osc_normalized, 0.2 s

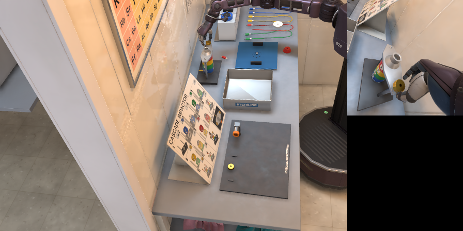R 550 -530 912, 0 0 -100, 99 15 0, 21, tips 9 15 104, 13 59 105, 6 36 62, -8 34 55, -17 33 50. Base. Camera 1311 932 2142, -22 -65 -73, -87 46 -15

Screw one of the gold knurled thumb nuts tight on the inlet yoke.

[0.006, 0.069, 0.002, 0.003, -0.003, 0.031, 0.57, 0.007, 0.010, 0.007, 0.000, 0.000, 0.000, 0.000, 0.000, 0.000, 0.000, 0.000, 0.000, 0.000, 0.000, 0.000, 0.000, 0.000, 0.000]
